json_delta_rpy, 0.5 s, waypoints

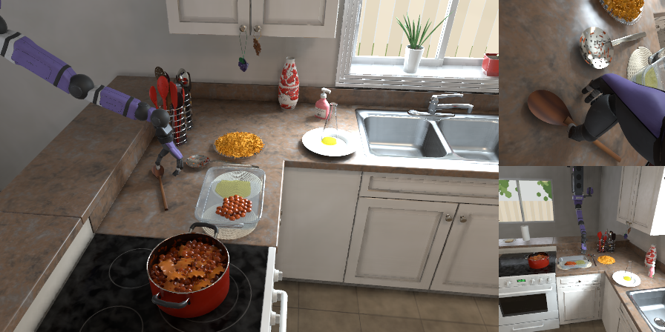R -47 -607 33, -33 41 -85, 30 -81 -50, 64, tips 15 12 122, 21 98 120, 4 84 123, -12 83 119, -28 84 106. Base. Camera -1494 -1070 1032, 83 6 -55, 7 -100 0

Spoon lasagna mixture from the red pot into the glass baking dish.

{"arm": {"position": {"x": -13.6, "y": -2.5, "z": 18.1}, "rotation": {"roll": -6.4, "pitch": -4.7, "yaw": -1.7}, "grip": 0.61, "thumb": {"thumb_x": 0.1, "thumb_y": 0.1, "thumb_z": 0.0}, "index": {"index_x": 0.3, "index_y": -13.6, "index_z": 3.0}, "middle": {"middle_x": 0.0, "middle_y": -0.4, "middle_z": -0.1}, "ring": {"ring_x": 0.0, "ring_y": -0.4, "ring_z": 0.1}, "little": {"little_x": 0.2, "little_y": -0.9, "little_z": 0.2}}, "base": {"forward": 0.0, "left": -0.2, "turn_left": 0.0}}
